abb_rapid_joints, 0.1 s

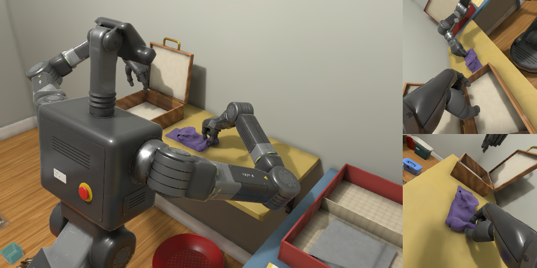R joints 71 33 -57 101 82 -66 -19, 510 -28 18, 4 12 -99, 25 96 13, 0, tips 15 42 124, 15 61 125, 6 44 71, -10 41 62, -21 39 56. L joints 94 65 -58 96 112 -91 -55, 483 306 163, 16 9 -98, -5 99 9, 35, tips 15 -12 124, 15 -81 125, 6 -43 74, -10 -40 66, -22 -39 60. Torso joints 168. Base. Camera -426 -638 733, 70 49 -52, 59 -81 3
T_ROB_R: MoveAbsJ [71.4,33.2,-57.0,100.8,81.6,-66.5,-19.0], vmax, fine, tool0;
T_ROB_R: g_MoveTo 0.0;
T_ROB_R: Set_thumb [14.6,42.2,124.3];
T_ROB_R: Set_index [15.4,61.2,125.3];
T_ROB_R: Set_middle [6.4,44.0,70.7];
T_ROB_R: Set_ring [-9.8,40.5,62.4];
T_ROB_R: Set_little [-20.9,39.4,56.4];
T_ROB_L: MoveAbsJ [94.4,64.8,-57.7,96.4,111.7,-90.9,-54.6], vmax, fine, tool0;
T_ROB_L: g_MoveTo 35.1;
T_ROB_L: Set_thumb [15.0,-12.3,124.4];
T_ROB_L: Set_index [15.3,-81.4,125.1];
T_ROB_L: Set_middle [6.2,-43.4,74.2];
T_ROB_L: Set_ring [-9.8,-40.1,65.8];
T_ROB_L: Set_little [-21.6,-39.3,59.6];
Set_torso [168.0];
Set_base [0.0,0.0,0.0];

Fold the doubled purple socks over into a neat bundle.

T_ROB_R: MoveAbsJ [71.3,33.1,-57.3,100.7,81.4,-66.6,-19.0], vmax, fine, tool0;
T_ROB_R: Set_thumb [17.5,64.6,114.8];
T_ROB_R: Set_index [19.2,39.5,116.7];
T_ROB_R: Set_middle [6.4,44.0,67.7];
T_ROB_R: Set_ring [-9.8,40.6,60.9];
T_ROB_R: Set_little [-20.9,39.4,54.4];
T_ROB_L: MoveAbsJ [94.5,64.8,-57.6,96.3,111.7,-90.9,-54.6], vmax, fine, tool0;
T_ROB_L: g_MoveTo 35.5;
T_ROB_L: Set_thumb [15.1,-12.0,124.4];
T_ROB_L: Set_index [15.3,-81.6,125.1];
T_ROB_L: Set_middle [6.2,-43.2,74.0];
T_ROB_L: Set_ring [-9.9,-40.0,65.8];
T_ROB_L: Set_little [-21.4,-39.4,59.7];
Set_base [-0.1,-0.1,0.0];
